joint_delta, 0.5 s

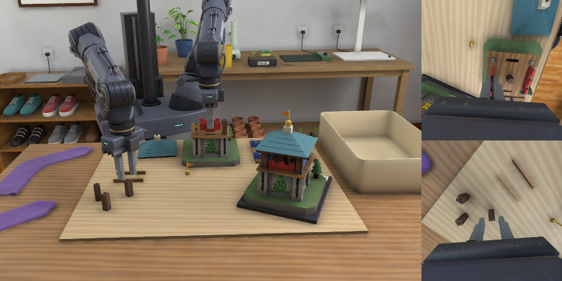R joints 0 57 0 52 -21 72 -24, 640 -230 82, 0 0 -100, -51 86 0, 31. L joints -25 45 -6 75 -16 68 97, 536 58 144, 0 1 -100, -94 34 0, 5. Torso joints 489. Base. Camera 1653 -374 588, -86 33 -38, 37 93 -2

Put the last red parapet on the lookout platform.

R502512500509493478492500 L506504499515500476498495 B500500500
